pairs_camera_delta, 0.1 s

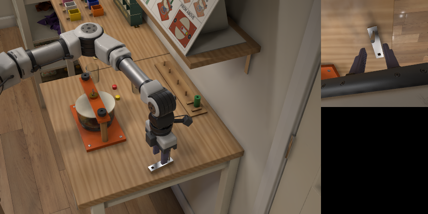R -1 154 1289, -2 73 68, 52 59 -62, 38. Base. Camera 1028, 2 -74 -67

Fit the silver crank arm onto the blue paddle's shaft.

position x=+3 y=+5 z=+1 rotation rx=-0.4 ry=-0.9 rz=-1.1 | base forward=+0 left=+0 turn_left=+0.0
